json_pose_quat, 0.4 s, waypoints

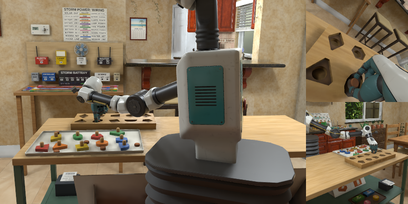R 639 -481 44, 0 0 -100, 19 -98 0, 11, tips 15 29 125, 16 64 126, 6 45 63, -10 42 56, -22 42 51. Base. Camera -95 854 461, 30 -93 -21, -95 -31 2
{"arm": {"position": [0.639, -0.481, 0.044], "rotation": [0.000, -0.996, -0.093, 0.000], "gripper": 0.011, "thumb": [0.015, 0.029, 0.125], "index": [0.016, 0.064, 0.126], "middle": [0.006, 0.045, 0.063], "ring": [-0.010, 0.042, 0.056], "little": [-0.022, 0.042, 0.051]}, "base": [0.000, 0.000, 0.000]}

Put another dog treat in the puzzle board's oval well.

{"arm": {"position": [0.639, -0.480, 0.040], "gripper": 0.020, "thumb": [0.015, 0.023, 0.124], "index": [0.015, 0.072, 0.126], "middle": [0.006, 0.045, 0.069], "ring": [-0.010, 0.041, 0.062], "little": [-0.022, 0.041, 0.054]}, "base": [0.000, 0.000, 0.001]}
